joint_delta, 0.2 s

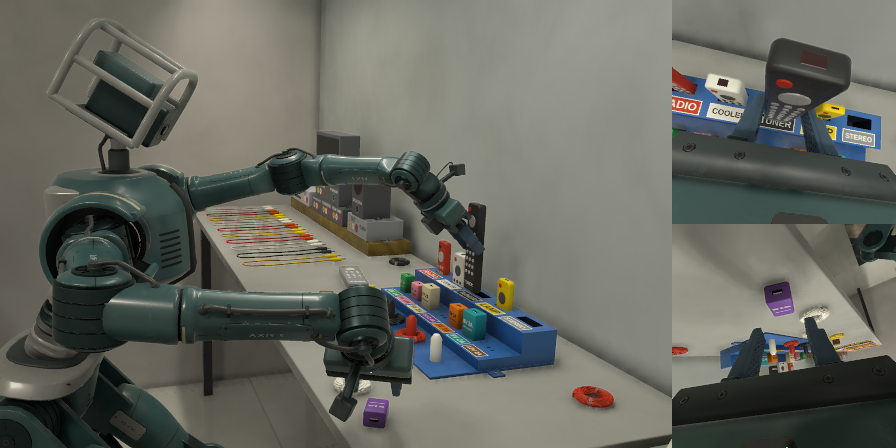R joints 100 79 -102 83 136 -74 102, 469 -385 61, 19 68 -71, -97 26 0, 48. L joints 105 -2 -100 42 -110 73 -117, 714 38 167, 66 17 -73, 25 -97 -1, 44. Torso joints 244. Base. Camera 347 -1254 463, 7 98 -19, 100 -7 2

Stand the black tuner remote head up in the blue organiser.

L496491501476501494486490 B500500500
